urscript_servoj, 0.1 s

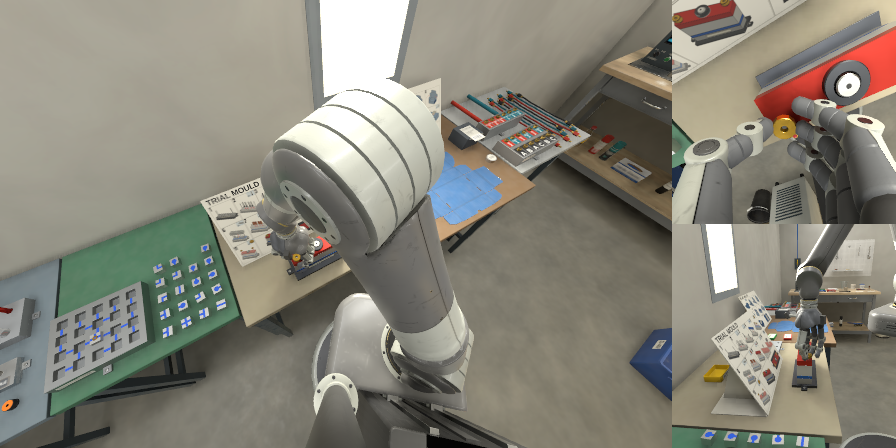R joints -70 23 -14 126 2 36 118, 288 358 139, 0 0 -100, 17 -99 0, 24, tips 0 -24 176, 30 17 176, 0 23 179, -30 16 176. Torso joints 866. Base. Camera 7 169 860, 51 9 -85, 17 -99 0
servoj([-1.2223, 0.4100, -0.2494, 2.2018, 0.0377, 0.6350, 2.0623])
rq_move(214)
set_thumb([0.000, -0.024, 0.176])
set_index([0.030, 0.017, 0.176])
set_middle([0.000, 0.023, 0.179])
set_ring([-0.030, 0.016, 0.176])
set_torso([0.866])
set_base([0.000, 0.000, 0.0000])

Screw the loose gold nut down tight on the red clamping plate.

servoj([-1.2605, 0.4175, -0.2917, 2.1998, 0.0642, 0.6410, 2.2022])
rq_move(207)
set_thumb([0.000, -0.027, 0.176])
set_index([0.030, 0.021, 0.176])
set_middle([0.000, 0.027, 0.178])
set_ring([-0.030, 0.019, 0.176])
set_base([0.000, 0.000, -0.0002])
